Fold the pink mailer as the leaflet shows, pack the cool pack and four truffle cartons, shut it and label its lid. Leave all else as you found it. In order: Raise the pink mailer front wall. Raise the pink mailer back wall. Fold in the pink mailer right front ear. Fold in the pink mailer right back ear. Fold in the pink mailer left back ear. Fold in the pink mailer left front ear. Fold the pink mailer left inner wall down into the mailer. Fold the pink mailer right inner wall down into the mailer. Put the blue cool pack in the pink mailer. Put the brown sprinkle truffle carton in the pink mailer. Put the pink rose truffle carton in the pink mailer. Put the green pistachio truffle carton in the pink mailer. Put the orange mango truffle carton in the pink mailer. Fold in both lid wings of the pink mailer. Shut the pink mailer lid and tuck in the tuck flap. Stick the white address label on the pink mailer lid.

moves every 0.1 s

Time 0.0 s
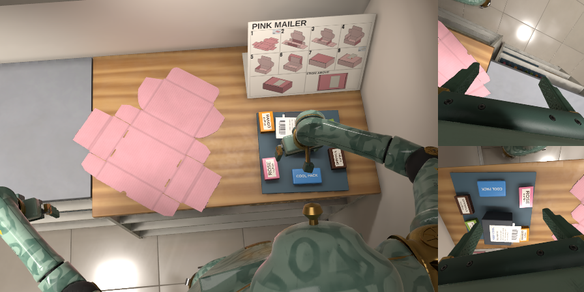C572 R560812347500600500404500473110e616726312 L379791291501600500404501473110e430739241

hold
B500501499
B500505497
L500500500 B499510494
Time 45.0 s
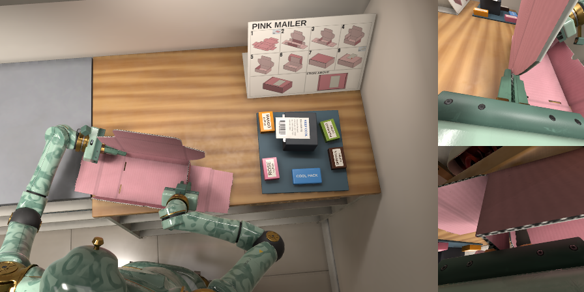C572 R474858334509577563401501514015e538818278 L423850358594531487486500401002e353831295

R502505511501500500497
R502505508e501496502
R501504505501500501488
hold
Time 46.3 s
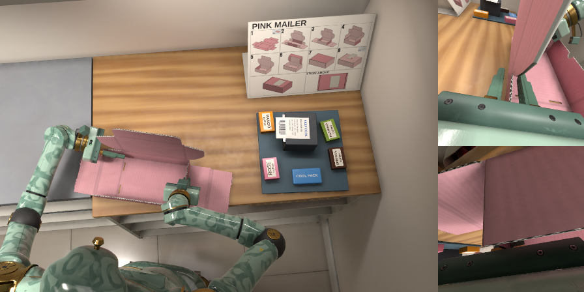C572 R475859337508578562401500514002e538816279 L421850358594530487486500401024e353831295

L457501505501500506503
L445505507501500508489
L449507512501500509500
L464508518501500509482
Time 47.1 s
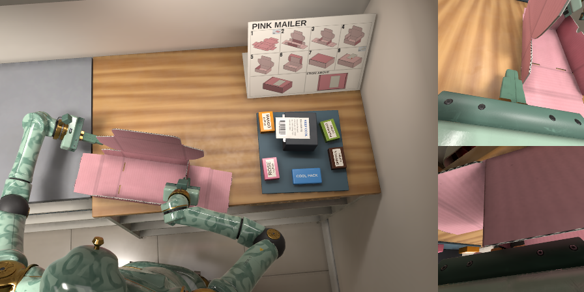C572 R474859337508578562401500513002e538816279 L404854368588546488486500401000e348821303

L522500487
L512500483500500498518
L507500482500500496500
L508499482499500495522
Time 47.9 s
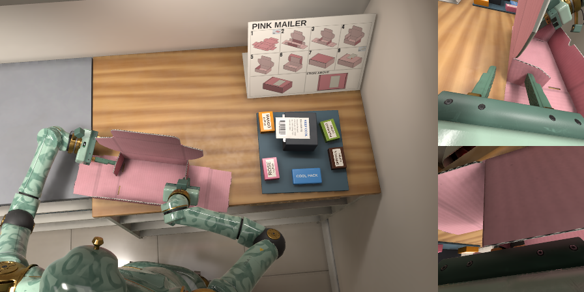C572 R474859337508578562401500513002e538816279 L416854357592537487486500401054e349831294

L527500495498500489500
L525500496499500491488
L519500498499500493500
L512499502500500496469
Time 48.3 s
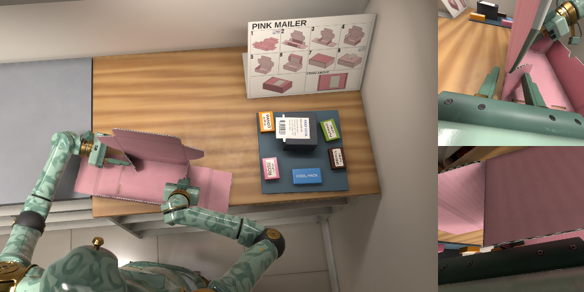C572 R475859337509578562401500514002e538816279 L427854355596522486486500401042e357834293

L507500504
L504499504500499500479
L502500503
L501500502
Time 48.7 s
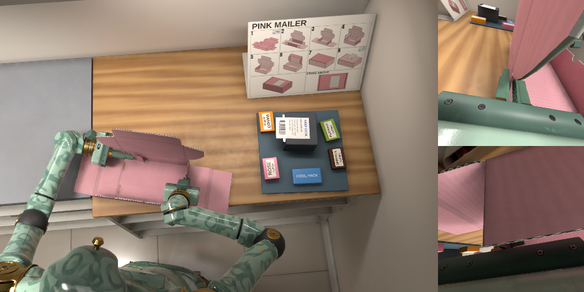C572 R474859337509578562401500514002e538816279 L429853356597521486486500401007e358833295

hold
hold
hold
L500500501501499500514
L500500501501499500513
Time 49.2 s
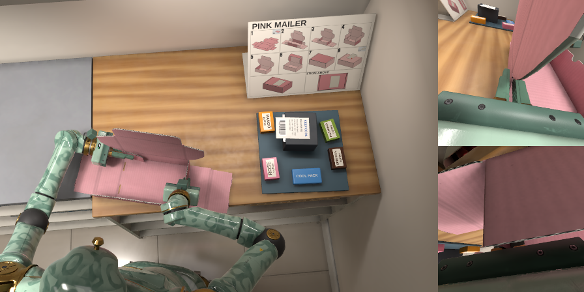C572 R475859337509578562401500514002e538816279 L429853357597521485485500401012e359833295

hold
hold
hold
L498500500500500501500
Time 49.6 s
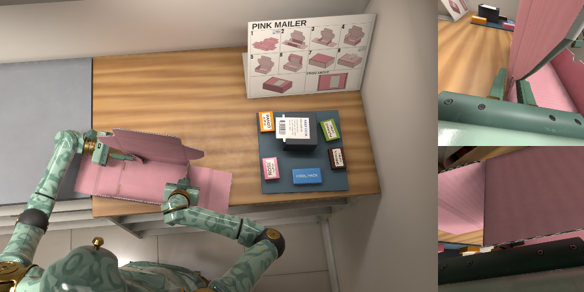C572 R475859337509578562401500514002e538816279 L429854357597521486486500401020e359833295

L493500500500500502515
L484500500501500504500
L474500501501500506515e484498497
L462500503501500509500e478494498
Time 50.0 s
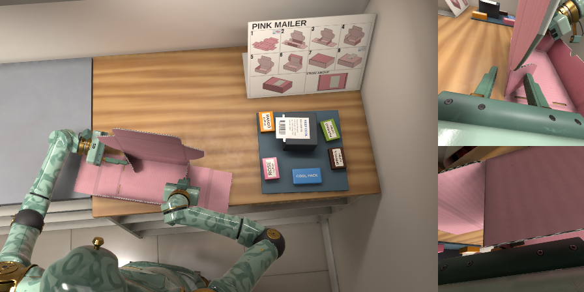C572 R474859337509578562401500514002e538816279 L425854357596525487486500401049e354832294

L455500501501500510494
L453500492501500510500
L457501478501500509477
L463500461501500507500
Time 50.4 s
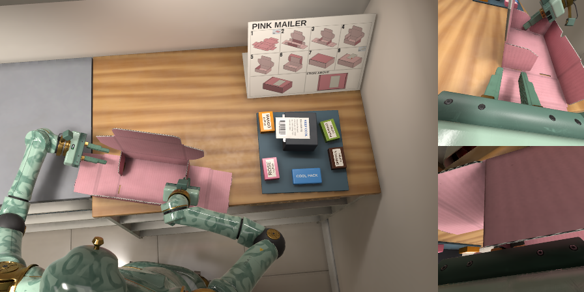C572 R474859337508578562401500514002e538816279 L404854353591540488487500401026e340830289

L468500447501501505483e458502451
L473500442500501503500e463500447
L479500444500501502492e468496449
L486500448500501501500e474494453
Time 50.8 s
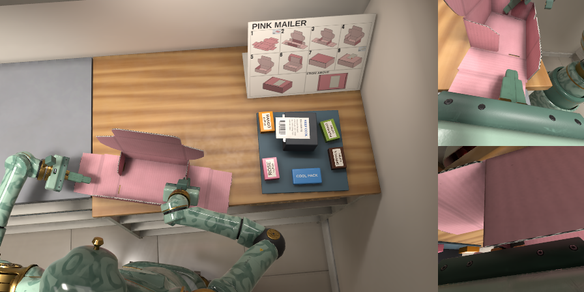C572 R474859337508578562401500514002e538816279 L393854331588546489487500401000e324829268

L492500452500501501500e481494458
L503499460e490497467
L514499471e499501478
L525500485e508508493
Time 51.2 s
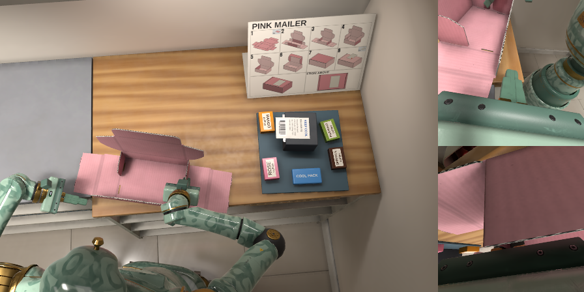C572 R474859337508578562401500514002e538816279 L393854315587547489487501401000e320828253

L530500498499501500514e514512506
L525500510499500499508
L517499518500500498518
L512500519500500496500
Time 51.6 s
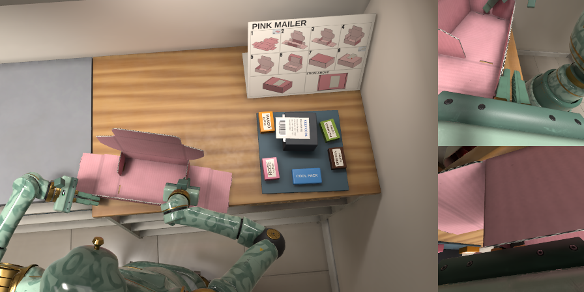C572 R474859337508578562401500513002e538816279 L403854317588546488486500401008e325832258

L515500515499500495540
L518500511499500494522
L520500507499500493513
L524500502499500490500e523514500
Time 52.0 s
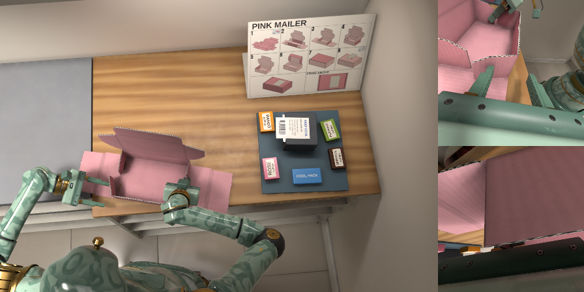C572 R475859337509578562401500515002e538816279 L409854322591540487486500401060e331836263

L527500499499499489500e525516497
L527500498499499490500e524514496
L524500497498500492486e520511497
L518499497499500494500
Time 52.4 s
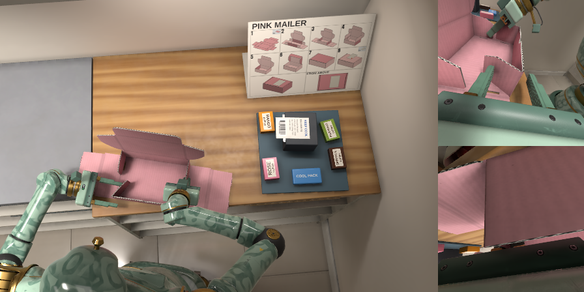C572 R475859337509578562401500514002e538816279 L419854322596526487486500401061e341841262

L512500497499500496462
L506500496
L503500496500500499460
L501500497
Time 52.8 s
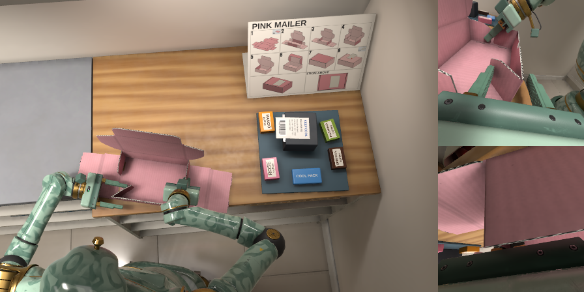C572 R474859337509578562401500514002e538816279 L424854320597521486486500401061e343843261

L500500498500500500460
L500500498500500501472
hold
L500500499499501500500
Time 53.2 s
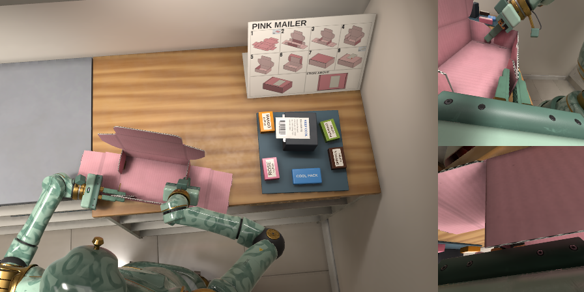C572 R475859337509578562401500515002e538816279 L424854320597521488488502401008e343843260

hold
hold
L500500499498502500514
L500500499498502500512
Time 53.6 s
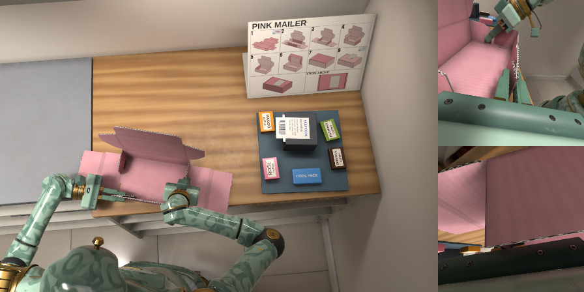C572 R475859337509578562401500515002e538816279 L424854320597521488488502401008e343843259

hold
hold
hold
L498500501499500501500
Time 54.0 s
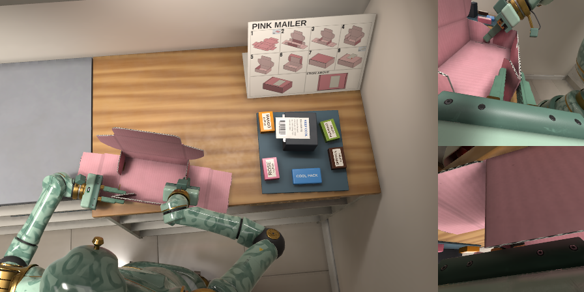C572 R474859337509578562401500514002e538816279 L424854320597521487486501401020e343843260

L494500502500500502516
L485500504501500505500
L474499506501500507515
R501502500502500501500 L462499509501500509500e475485505
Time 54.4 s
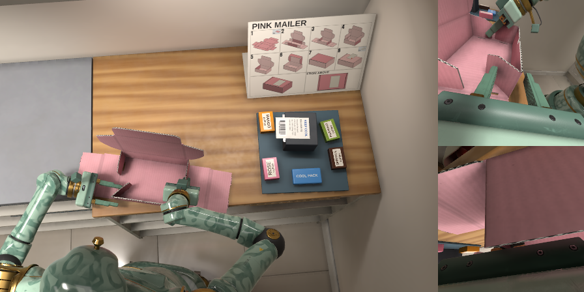C572 R474859337509578562401500514002e538816279 L420854321596526487486500401049e338840262

R501502500502500502500 L454499511503501510492e472482506
R502501500502500504500 L454498514510504511500e474481511
R502500500502500506500 L457496518518509511483e479482516
R502499500503500507500 L464493522527514508500e488485520
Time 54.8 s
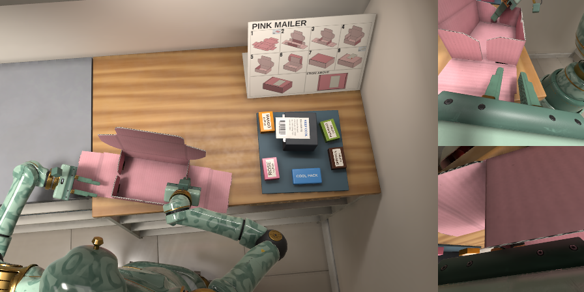C572 R475859337505577563401495514002e540815278 L399853327589543487480512403026e327833266

R502499500502500507500 L469491524532518506483e495489520
R502499500501500506500 L471492524535520505500e500492519
R501499500501500504500 L473495522536521504491e502495516
L475500518535522502500e504498512
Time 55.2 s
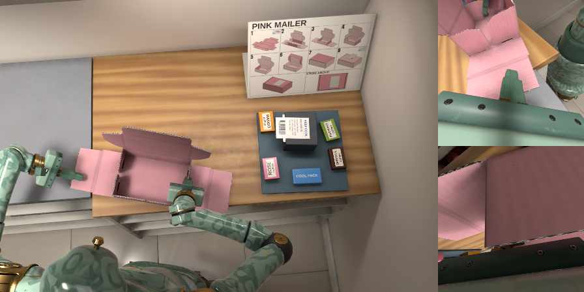C572 R475859337499576565402487514002e543814275 L386850337582556488454552428000e326829273

L476504514534524501500e507501510
L476507512533525500500e509503509
L478508512533525500500
L486509510529523500500
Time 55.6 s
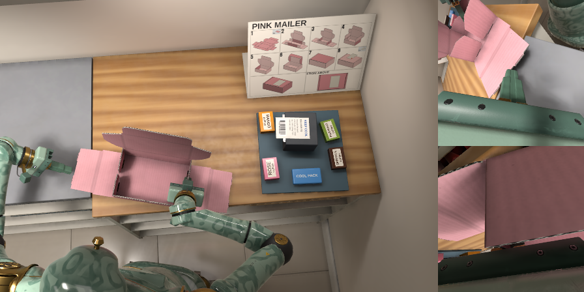C572 R475859337499576565402487514002e543814275 L376852342578562489437575480000e330830277

L497510506523518500500
L513512501514510500500
L526512497506504500500e522515497
L526509496e520513497
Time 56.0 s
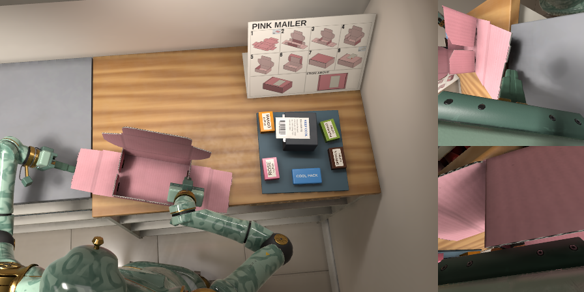C572 R475859337499576565402487514002e543814275 L380857344576564490436577509000e336834278

L519506497
L510503498
hold
hold
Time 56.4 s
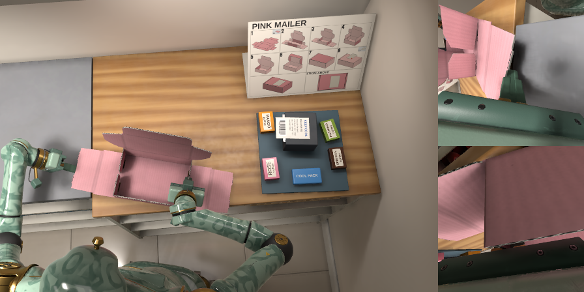C572 R476859337499576565402488514002e543814275 L385859343576565490436576509000e340836277

hold
R498500500500500500500
R497501500500500498500 L502498499
R497502500500500495500 L504492499
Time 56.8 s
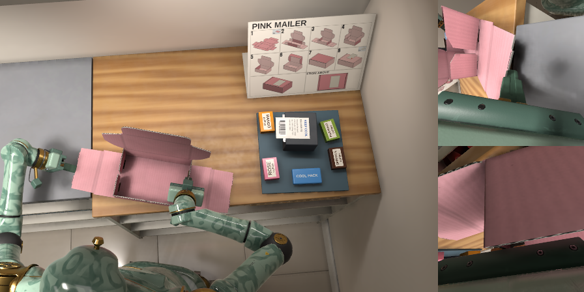C572 R476859337501577564401490514002e542814276 L385858343576564490436576509000e340836277

R496504500500500493500 L508484498500500500514
R497505500501500493500 L514474498500500500506
R497505500501500495500 L521467497500500499508e498495508
L528466499502500498500e505498509
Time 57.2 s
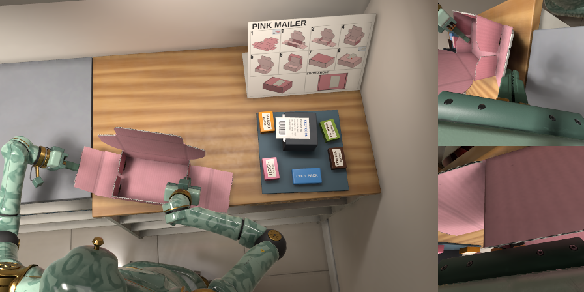C572 R475859337508578562401499514002e539816279 L390849342576565490436576509004e338834279

L535471500505500497540e513503509
L540481502508500497526e524509506
L544490504511500496524e535515502
L543500508514500497500e543517497
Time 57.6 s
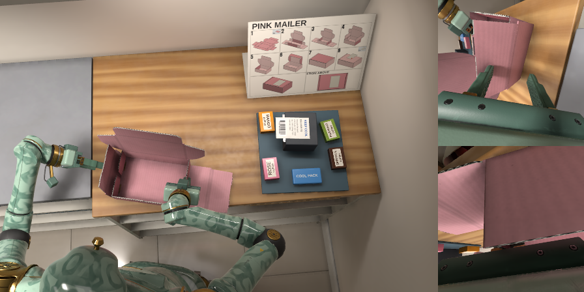C572 R475859337509578562401500514002e538816279 L404841343578563495438577516062e347837282

L540509510516499500500e547517493
L532516511518496510500e544515489
L523521511520492520490e539513486
L512523510520488528500e532510483
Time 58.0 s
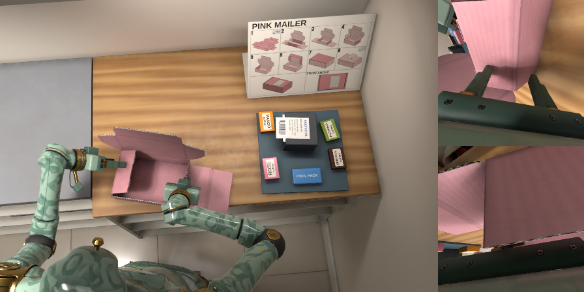C572 R475859337509578562401500514002e538816279 L420846347569570516429562533066e365843278

L504523508518485533488e527508483
L498524504514483534500e523505487
L496524500509482533496
L495521498505486527500
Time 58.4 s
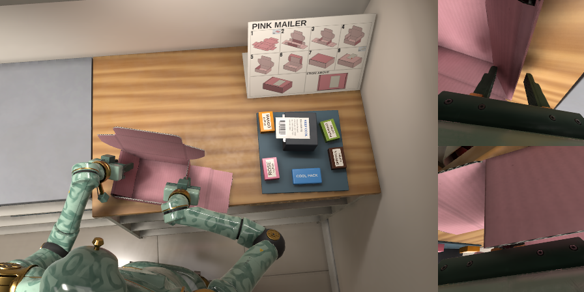C572 R475859337509578562401500514002e538816279 L421855349525587543404517522050e375846273

L496516498503491518500
L496510499502495509500
hold
hold
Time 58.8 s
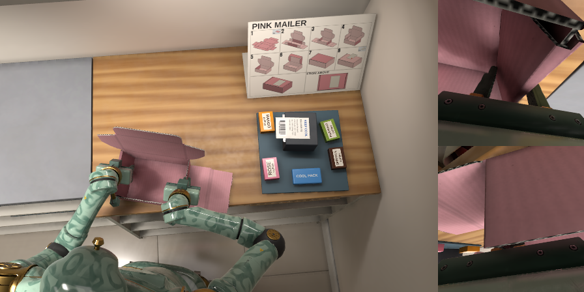C572 R475859337509578562401500514002e538816279 L420859348507588547401501514050e377846272

L498500501499500501488
L497499501
L497497501500500500479
L498496501
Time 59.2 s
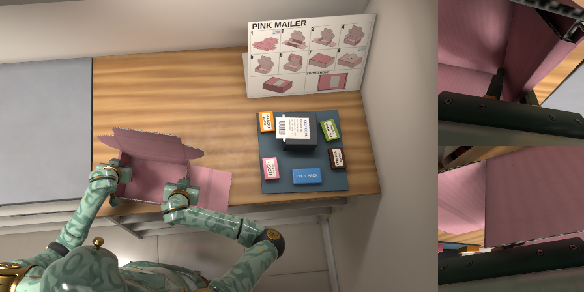C572 R474859337508578562401500514002e538816279 L420859348507588547401501514023e378846272

L497496501500500501490
L498496501500500502490
L500497500500500501492
L501498500501500500494
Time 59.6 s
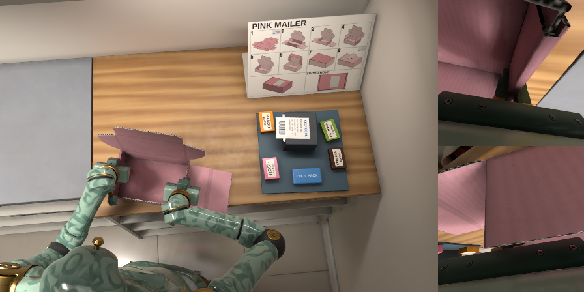C572 R474859337508578563401499514002e538816279 L418858349506588546401500513009e379846273

L503498499500500500495
hold
L503499499
hold
hold
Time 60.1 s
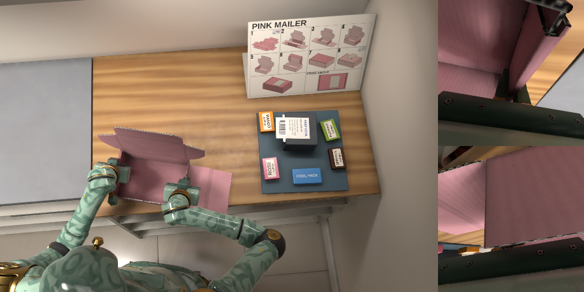C572 R474859337507578563401499513002e538816279 L418858349505588546401499513009e379846273

L503499499500501499508
L503500499
L502502499
L501505499
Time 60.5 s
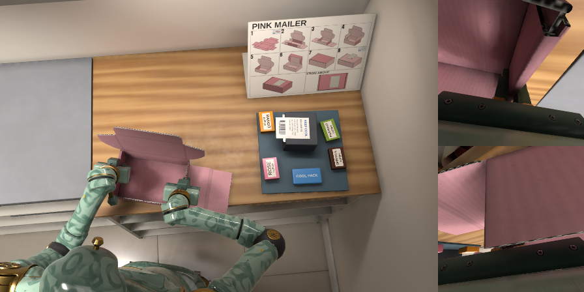C572 R474859337508578563401499514002e538816279 L418858349506588546401499514009e379846273

L501509499500500499500
L500512499
L500514499
L500515500
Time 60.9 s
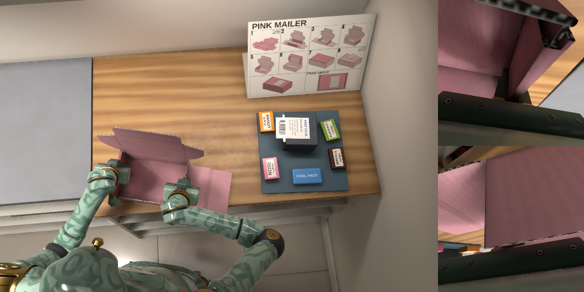C572 R474859337509578562401500514002e538816279 L418861348507588547401500514009e376846272

L500513500500500500508
L500511500
L500509500
L500508501
hold
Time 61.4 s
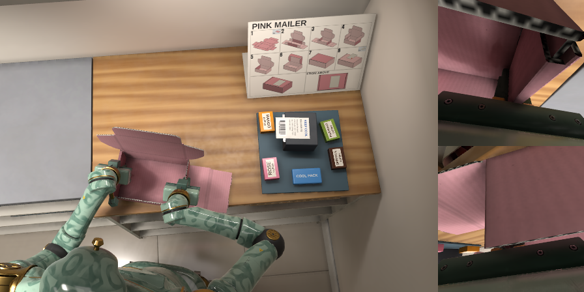C572 R474859337509578562401500514002e538816279 L418862348506589546401500514009e376846272

hold
hold
hold
R500500501500500500500
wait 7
R500500501500500500522 L500505501501500500490
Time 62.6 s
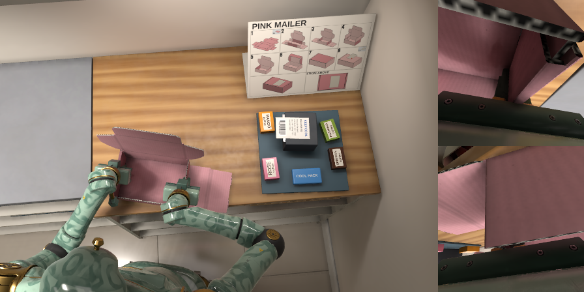C572 R474859337509578562401500514004e538816279 L418862348506589546401500514009e376846272

R500499500 L500503501
R499495496498500500500 L500500501
R500487490494500501500 L500498501
R500471484486500504500
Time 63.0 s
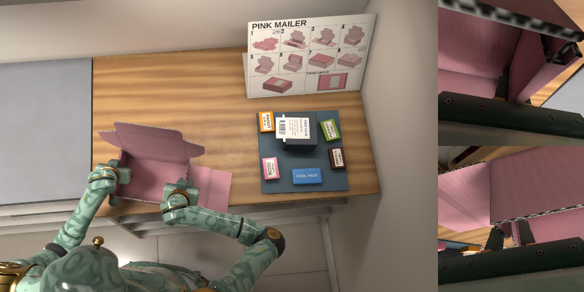C572 R474856335508581558401500514024e538816279 L418862349506588546401500514009e376846272

R503458480480498507497
R510457483477496512507
R518464487478494517492
R529477491482494522500 L500499500500500499500
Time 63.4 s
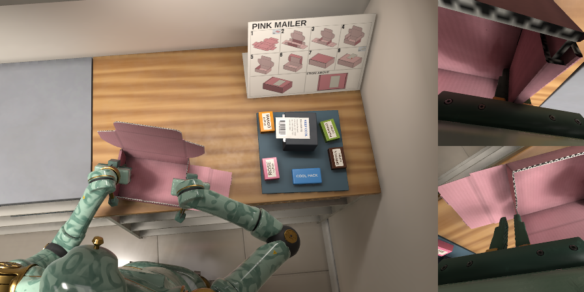C572 R480839328488594531402484509013e547804280 L418862349507588547401500514009e376846272

R539489493487495523497 L500499499500500498500
R546497494491497524500 L500498499499500496500
R549500494492497524500 L500498500499500494500
R550502494493497524500 L500498500499500493500
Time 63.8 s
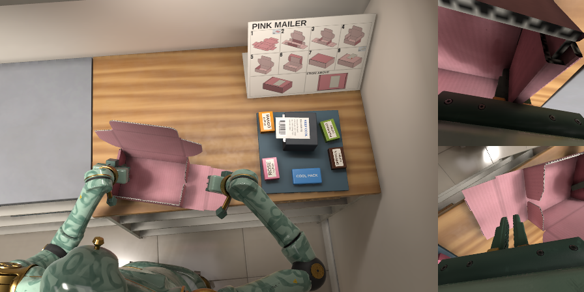C572 R499838326455588516412453509009e562799259 L418861349512588546401506514009e375846271

R550505495494497524490 L499498500499500493500
R545514496496498522500 L499498499499500494500
R535525496497499520500 L499499499500500496500
R519535497499499516500 L500499500500500498500
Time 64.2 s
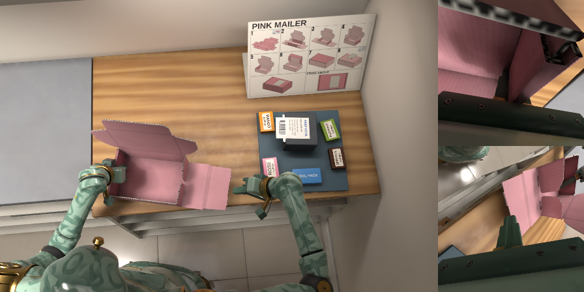C572 R516845324430570510430429510000e565798248 L418861349518587545402513514009e373847270

R503538499501499511500
R485531501501499506500
R473520503
R473511503500500500500
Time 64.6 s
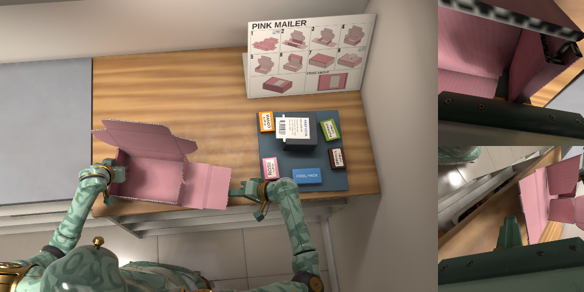C572 R511856325424564510436423509000e561806249 L418861349518587545402513514009e373847270

R480507502
R491503501
R497501500
hold
hold
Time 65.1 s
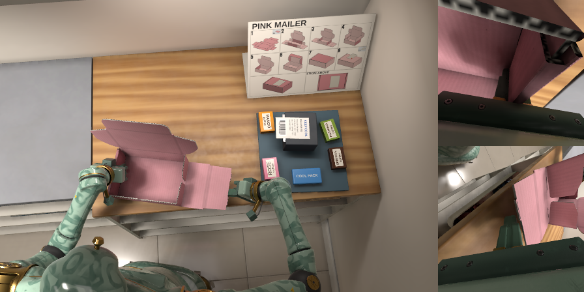C572 R506858326424564510436423509000e560809250 L418861349518587545402514514009e373847270

L500500499500500501500
R499498500 L500501499500500503500
R497492500 L500503500501500506500
R494484501500500500514 L500504500502500508500
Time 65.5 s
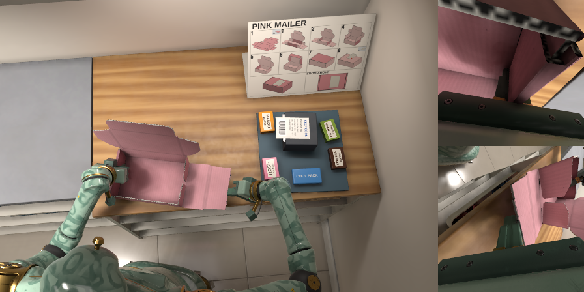C572 R505856326424564510436424509000e560808250 L418862349513588546401507514009e374847271

R487473502500500500506 L501503499501500508500
R480466503501500500509 L501502499501500506500
R473467506503500501500
R466471510505500501531
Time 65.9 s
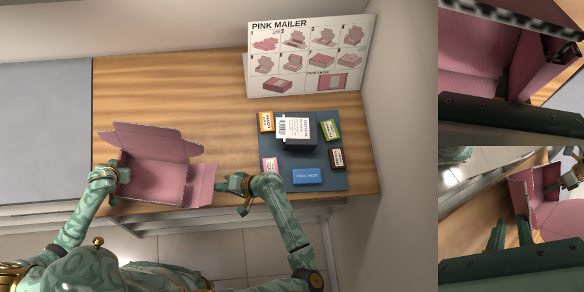C572 R496844328424564512436423507035e561805252 L418862349507588546401501513009e376846271

R461480514509500501500 L500501500501501501500
R459490516512500501520
R460501519514500499500
R464509520515501495500
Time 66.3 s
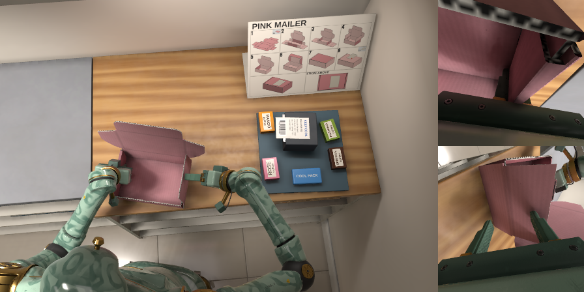C572 R482840334424562521436423496067e556810258 L418862349506589546401500514009e376846271

R472516519515504485500e482517515
R481521516514508475490e483513517
R491522512511511468500e482510521
R498524508508515463496e476511526
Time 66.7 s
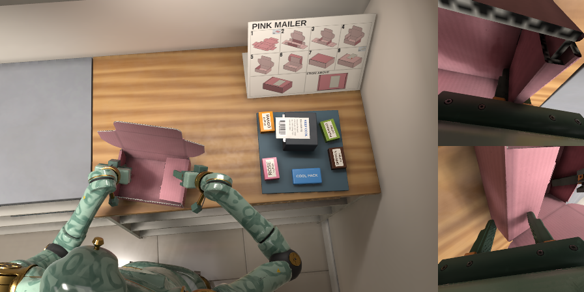C572 R472849340454578541412453491054e549816265 L418862349506588546401500513009e376846271

R503525504504518463500
R504524500500518465496
R505521498498514472500
R504515498498510481500
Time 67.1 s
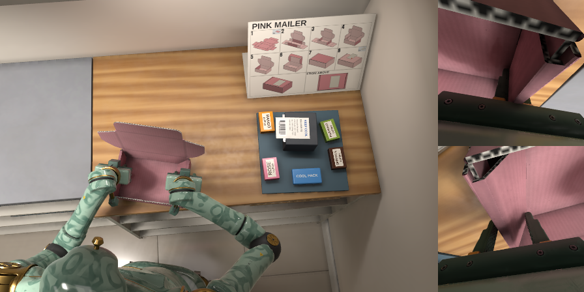C572 R473857341497588548401491509050e536820277 L418862349507588546401500514009e376846271

R504509498498505490500
hold
hold
R502500500500500499488
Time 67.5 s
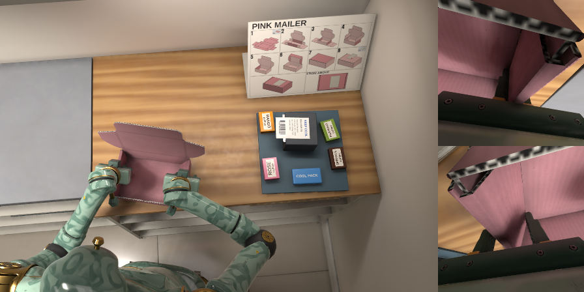C572 R474859340506588546401500514050e532821279 L418862349507588546401500514009e376846271

R503499500
R503497499500500500473
R502496499
R503496500500500499490
